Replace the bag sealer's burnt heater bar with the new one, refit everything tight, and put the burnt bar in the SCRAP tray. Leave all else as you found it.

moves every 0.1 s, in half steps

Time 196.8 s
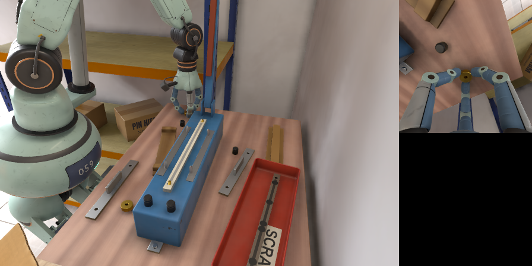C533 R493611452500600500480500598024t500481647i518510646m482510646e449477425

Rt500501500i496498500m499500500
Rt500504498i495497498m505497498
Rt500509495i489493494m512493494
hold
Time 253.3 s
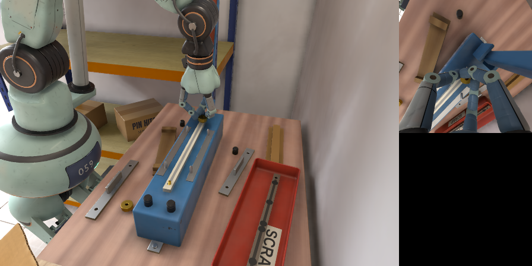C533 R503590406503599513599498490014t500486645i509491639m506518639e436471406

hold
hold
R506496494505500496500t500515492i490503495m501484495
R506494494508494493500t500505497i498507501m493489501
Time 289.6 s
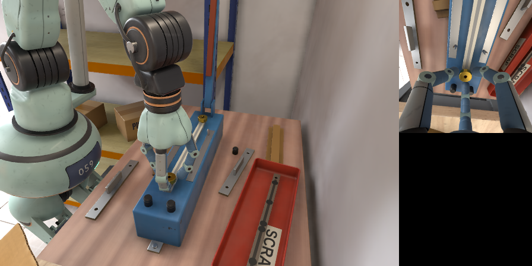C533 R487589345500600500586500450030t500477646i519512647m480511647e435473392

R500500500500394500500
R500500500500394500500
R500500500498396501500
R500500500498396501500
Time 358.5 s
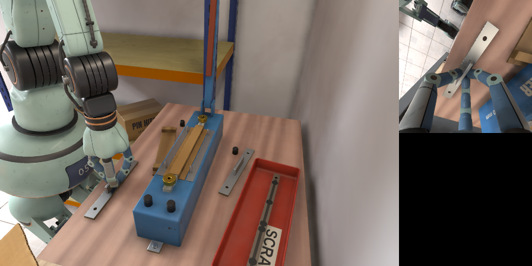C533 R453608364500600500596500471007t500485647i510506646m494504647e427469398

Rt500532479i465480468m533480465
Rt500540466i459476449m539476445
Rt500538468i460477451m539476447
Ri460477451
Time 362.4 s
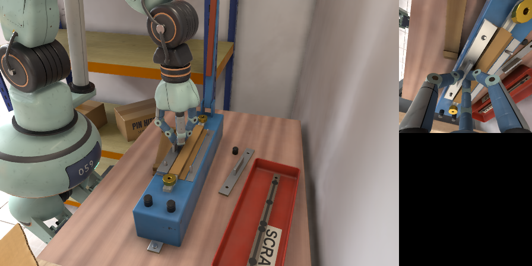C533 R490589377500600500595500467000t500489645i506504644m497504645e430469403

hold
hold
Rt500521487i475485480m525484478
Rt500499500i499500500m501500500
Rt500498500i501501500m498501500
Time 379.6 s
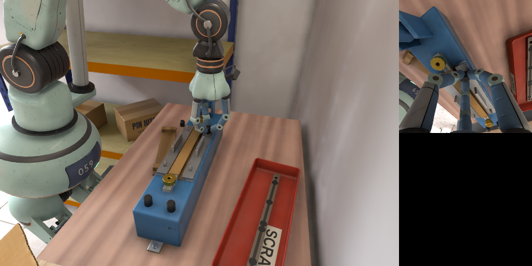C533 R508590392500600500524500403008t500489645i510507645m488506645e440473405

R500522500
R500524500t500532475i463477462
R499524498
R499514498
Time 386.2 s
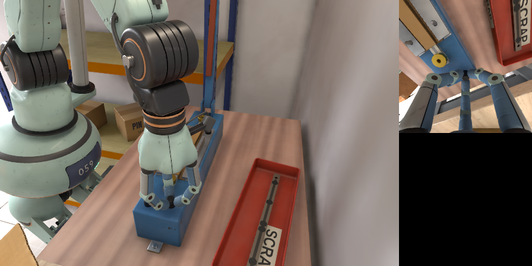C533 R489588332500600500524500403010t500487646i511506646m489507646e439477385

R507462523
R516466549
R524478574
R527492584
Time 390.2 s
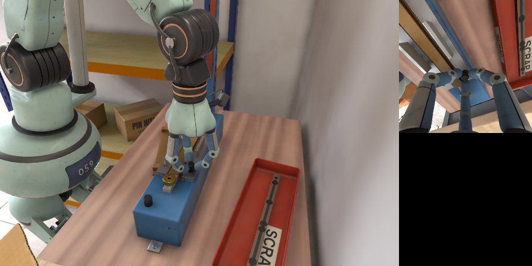C533 R497589355500600500524500403017t500483645i514508645m485508645e439474394

Ri505503501m496503501
Rt500498501
hold
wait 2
R497476505500498500500
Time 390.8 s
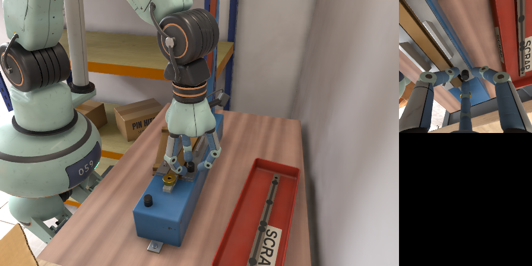C533 R497589355500600500524500403027t500478647i519511646m481511646e439474394

R494454515500494500500
R483460545500484500500
R473480578500474500500
R468492597500470500500
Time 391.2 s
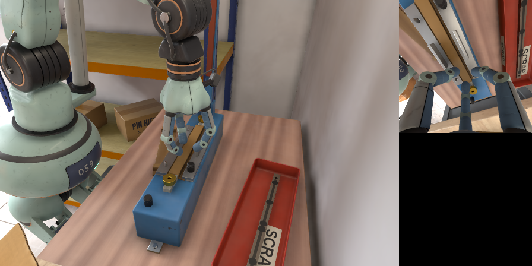C533 R494582365500600499535499406027t500478647i519511646m481511646e431469401

R468498601500468500500
R465500600501468502500
R466500602503468501500
R468500601503468501500
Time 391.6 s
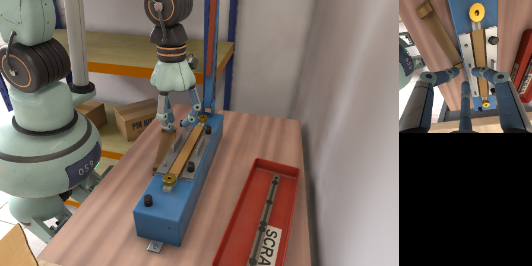C533 R487582387500600499556499417027t500478647i519511646m481511646e420465408

R470502602503468501500
R481502603503468501500
R494500603503468501500
R507500605503468501500
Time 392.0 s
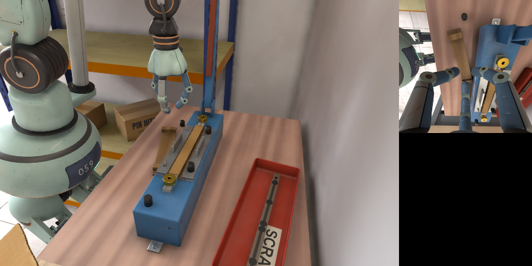C533 R483582409500600499575499433027t500478647i519511646m481511646e415464410

R518504606502468499500
R524520599502468499500
R522540587503468501500
R517568560503470501500
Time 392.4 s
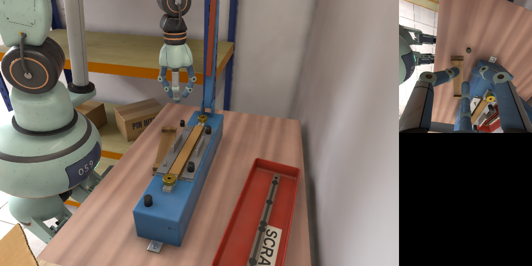C533 R487586431500600499589500454027t500478647i519511646m481511646e424466412

R511586532502472499500
R506582511502474499500
R503562501502480499500
R500534500
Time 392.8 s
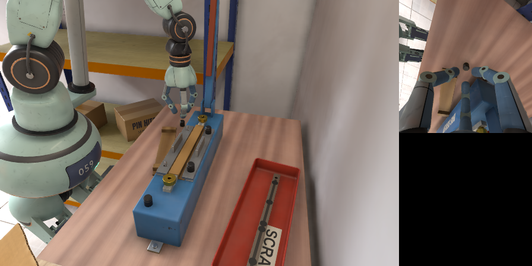C533 R488602435500600499596500471027t500478647i519511646m481511646e438471416

R500512500500498500500
hold
hold
R502514499
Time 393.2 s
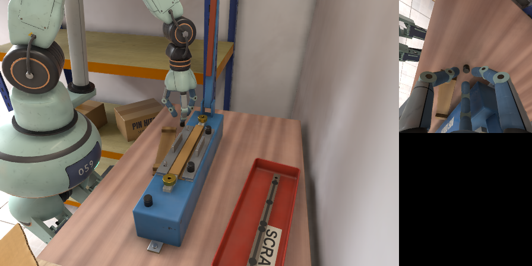C533 R488604435499600499596500472027t500478647i519511646m481511646e439472416

R502530499
R502532499
R502524499
R500512500
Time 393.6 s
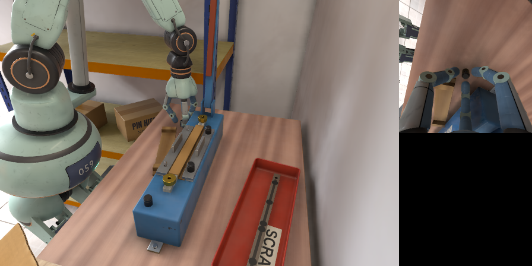C533 R489610435499600500596500472027t500478647i519511646m481511646e444474417

R500504500
hold
hold
Rt500505500i497498500m504498500
hold
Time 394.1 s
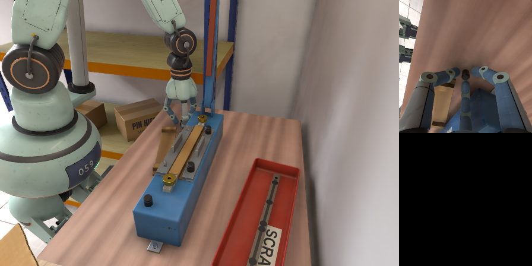C533 R489610435500600500596500472026t500479647i518511646m482511646e445474418

R501500502t500505500i497498500m504497500
Rt500505500i497498500m504497500
Rt500505500i497498500m504497500
Rt500505500i496498500m504498500
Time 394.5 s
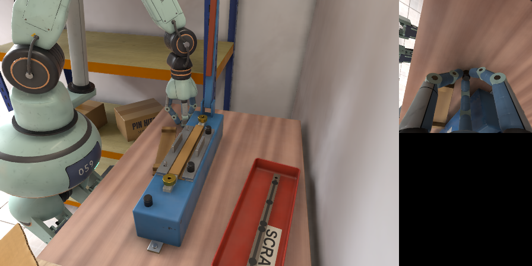C533 R489610435500600500596500472014t500487647i514508646m487507647e445474418

Rt500501500i499499500m502499500
Rt500504497i494497497m506496496
R500500500t500509495i488493493m512493492
Rt500513493i484491490m516491490
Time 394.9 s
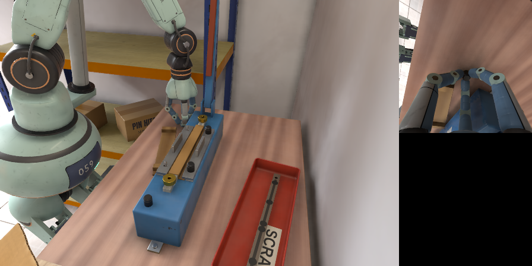C533 R489610435500600500596500472011t500488646i513508646m489506646e445474418

hold
hold
R500490500t500511494i485491491m515493492
R500478500
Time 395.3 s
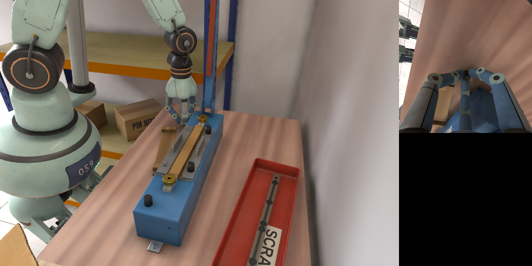C533 R489610435500600500596500472010t500489646i513508646m489505645e444474417

R500464500
R498450501
R497430499500498500500
R498414494
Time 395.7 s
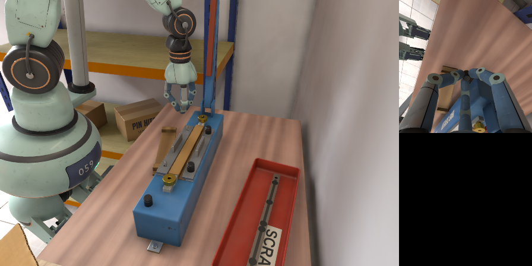C533 R489596435500600500596500472010t500489646i513508646m489505646e435470415

R494414475
R488424451
R482452426t500510495m515494492
R485480410
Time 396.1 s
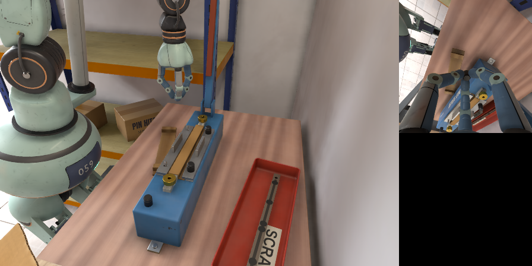C533 R486582422500600500596500472010t500489646i513508646m489506646e420465410

R500496403
R516502402
R532504412
R540506424
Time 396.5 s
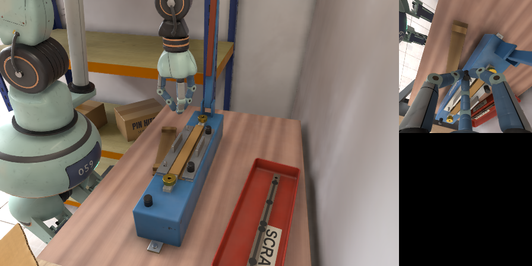C533 R490582402500600500596501472010t500489646i513508646m489506646e420465409

R536514442
R526520462
R513514483
Ri484490490m516495491
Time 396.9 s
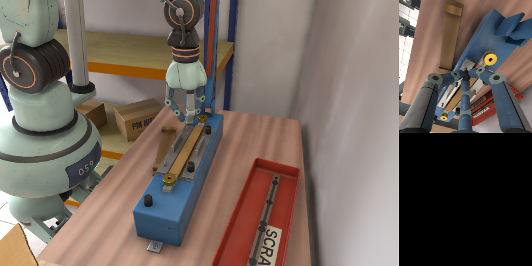C533 R494585395499600500596501472010t500489646i513508646m489506646e427467407

R500500500
R500500500499500498500
hold
hold
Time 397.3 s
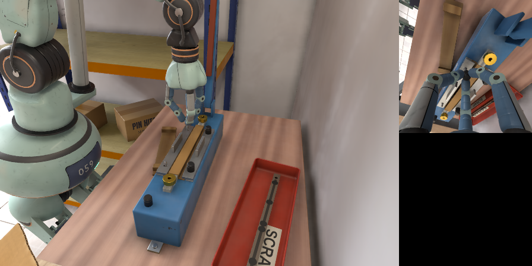C533 R494585395500600499596500472010t500489646i514507646m490507646e427467407

R496504501
R496510501
R498512501
R500512500i484492490m514494492
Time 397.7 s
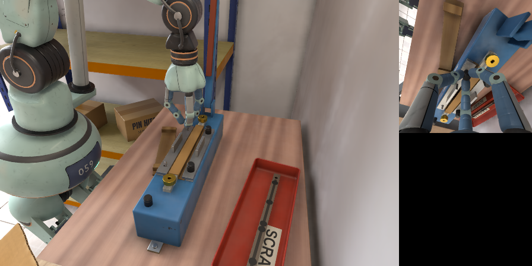C533 R494587396500600499596500472010t500489646i514507646m490507646e428467407

R500512500
R500512500
hold
R500502500
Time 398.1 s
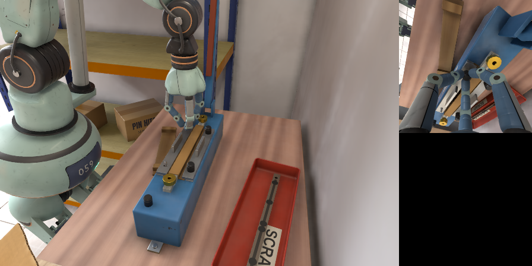C533 R494589395500600499596500472010t500489646i513508646m490506646e429468407

hold
hold
R500504500t501518489i473485480m525488482
R500508500t501529479i463479465m536481467
R500512500t501531477i461478461m538480463
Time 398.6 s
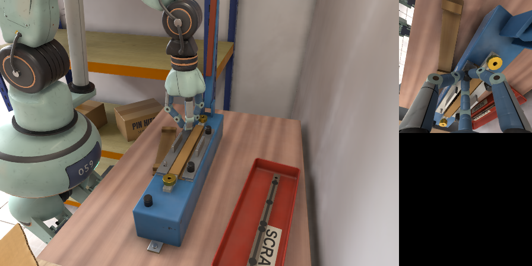C533 R493590395500600499596500472008t500491644i513507645m490505645e430468407

R500512500t501529478i461478461m538481463
R500516500t501529479
R500518500t501528479
R500522500t500529478i462478464m537480463
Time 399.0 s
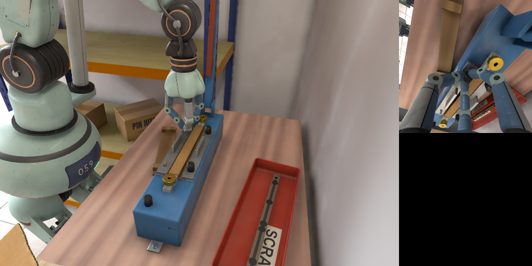C533 R493591395501600499596499472007t500491644i513508644m490504644e430468407

R500524500
R503512501
R503500501
R504496499m537489468
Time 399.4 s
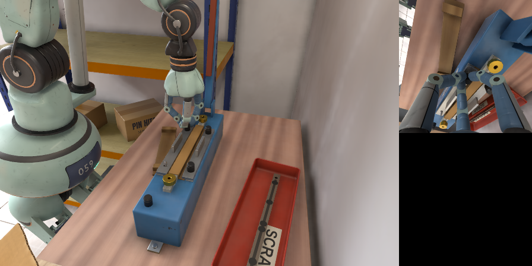C533 R493590397500600500596500473003t500494642i507510643m493493640e430468407

R504494492i467475466m532491470
R503494489m533492470
R503494489
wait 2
Rt500521486i475481477m526491479
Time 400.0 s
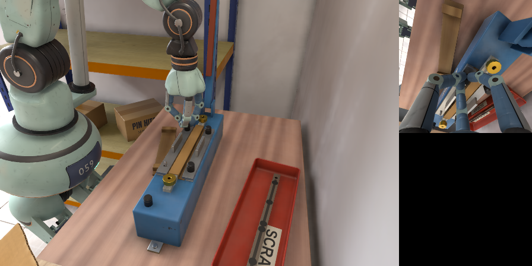C533 R493590397500600500596500473003t500494642i506509643m492492640e430468407

Rt500507496i491493494m510498494
Rt500499500i501500500m499501500
Rt500497500i502501499m497503500
Rt500496499i502501499m496504500
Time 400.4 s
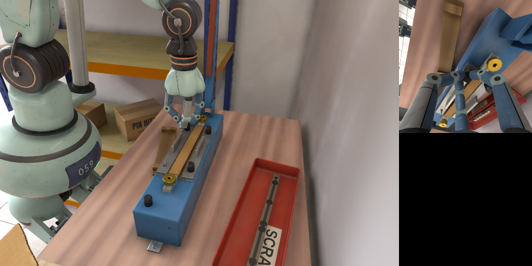C533 R493590396500600500596500472011t500489644i511511645m489492641e429468407

Rt500491501i506502500m492508503
Rt500489502i508501501m493513504
Rt500492503i509500502m495513505
Ri503499502m498511503
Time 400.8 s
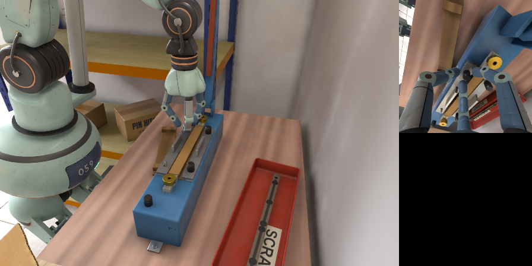C533 R493589395500600499596500472026t500479646i520512646m482506645e429468407

Ri500499501
hold
Rm499502500
hold
R500496500
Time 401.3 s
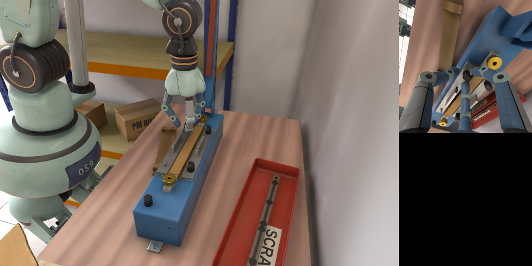C533 R493589395500600499596500472028t500478646i519511647m481511646e429468407

R499476498
R496456489
R487460454
R482476420
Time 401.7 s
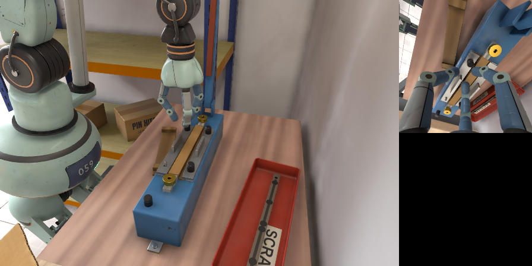C533 R492583391500600499596499472028t500478646i519511647m481511646e424467407

R478492400
R475498397
R474500395
R477500396
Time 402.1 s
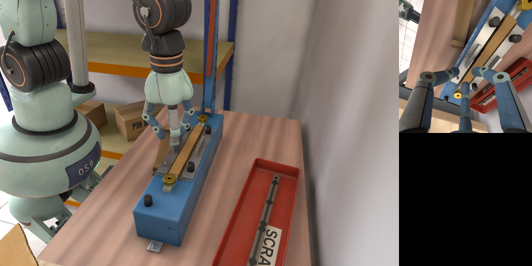C533 R487581369500600500596500472028t500478646i519511647m481511646e425467404

R476500394
R475500397
R475502399
R477506404
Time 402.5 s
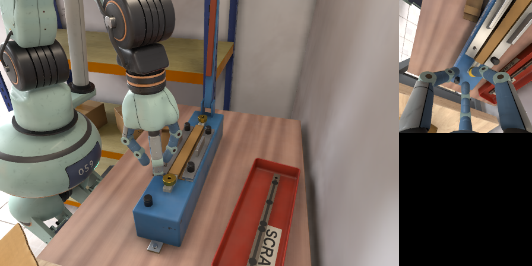C533 R481581347500600500596500472028t500478646i519511647m481511646e429469397

R483514421
R486520446
R493514473
hold
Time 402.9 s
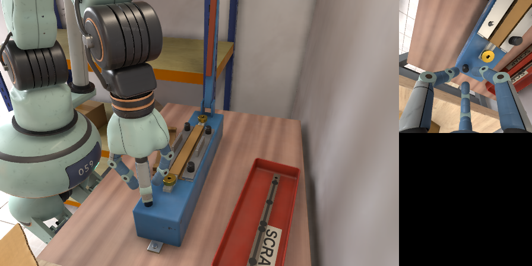C533 R478584334500600500596500472028t500478646i519511647m481511646e432472390

R500500500
hold
R500502500
R500516500
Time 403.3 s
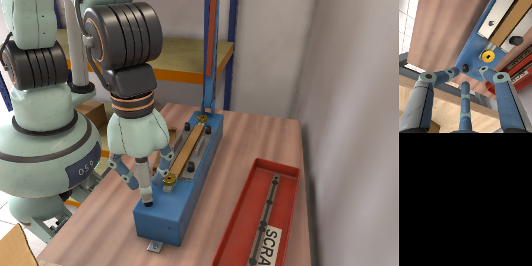C533 R477585334500600500596500472028t500478646i519511647m481511646e432472390

R500532500
R500532500
R500526500
R501514502
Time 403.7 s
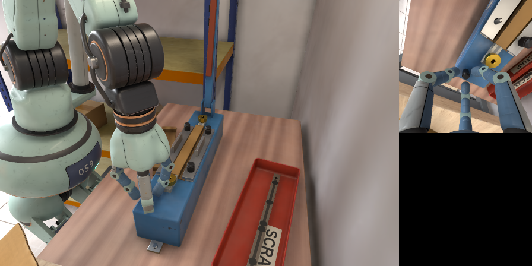C533 R477591334500600500596500472028t500478646i519511647m481511646e434474388

hold
R500500500
hold
Rt500505500i496497500m503498500
hold
Rt500505500i496497500m503498500
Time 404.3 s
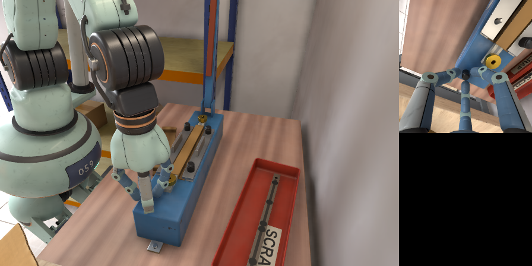C533 R478591334500600500596500472022t500482647i516509647m483510646e434474388

Rt500505500i495498500m504498500
Rt500505500i495498500
Rt500505500i495497500m504498500
Rt500501500i499499500m504498500
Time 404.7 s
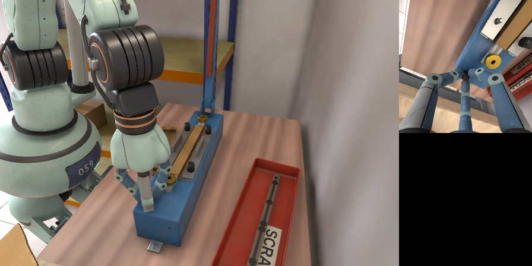C533 R478591334500600500596500472013t500487647i512507647m486508647e434474388

Rt500504497i494496496m505497497
Rt500509495i488493492m511494493
Rt500511494i485492491m513493492
Rt500508496i489494494m510494495
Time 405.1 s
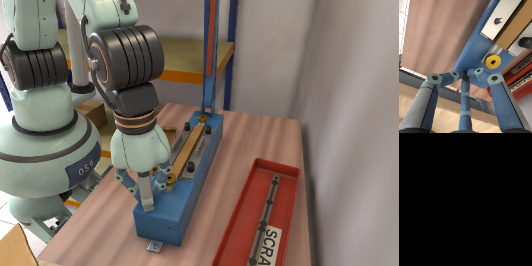C533 R478591334500600500596500472011t500488646i511506646m487507646e434474388

hold
hold
R500490500
R499480503
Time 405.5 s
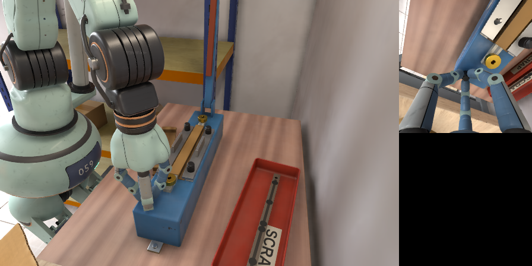C533 R477591334500600500596500472011t500488646i511506646m487507646e434474388

R501468510
R506462523
R512468551
R516478575
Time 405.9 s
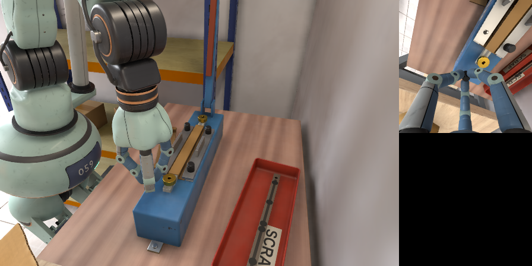C533 R479584340500600499596500472010t500489645i512505646m486507646e430471394

R519490584t500506497i488496494m512495494
R519502578
R514512561
R509518541t500507497i486495493m514494493
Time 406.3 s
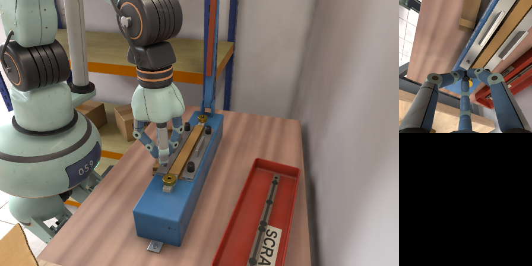C533 R483583356500600499596500472010t500489645i512506646m486507646e428468400

R505514522t500506498i488496494m512495494
hold
Rt500506497
Ri487497494
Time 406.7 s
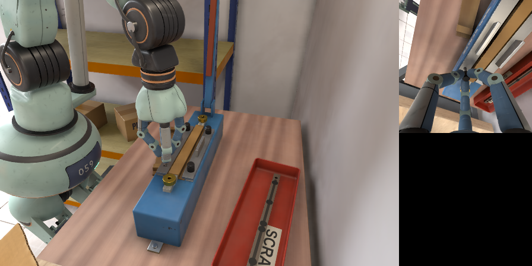C533 R483585359500600499596500472010t500489646i511506646m486507646e428468400

hold
R501504502m513496493
R499510503
R499512503
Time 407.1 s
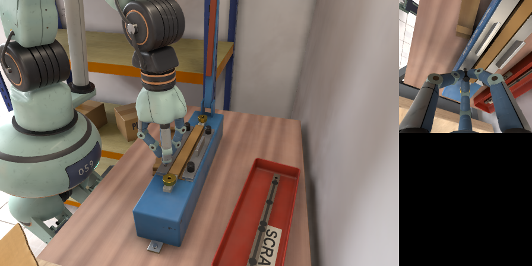C533 R483586360500600500596500472010t500489645i511506646m486507646e428469400

R498512501
R498514501
R500514500
hold
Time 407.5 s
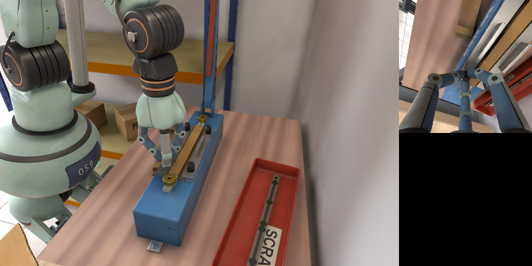C533 R483589360500600500596500472010t500490645i511506646m486507646e430469399

hold
Rt500506497i485496492m515495492
Rt500508496i483495491m517494491
R501502497t500512493i478492486m522491486
R501506497t500523485i467485473m533484473
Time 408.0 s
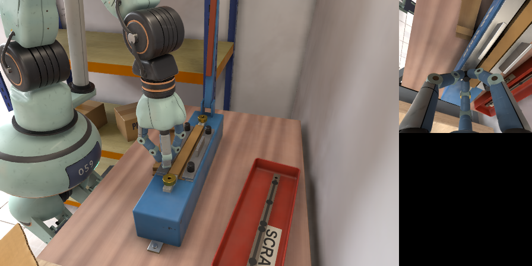C533 R483589360500600500596500472009t500490645i511506646m487507646e430469399

R501508497t500530478i460480460m540480461
R501512497m540480461
R502514499
R504518499t500528479i460483462
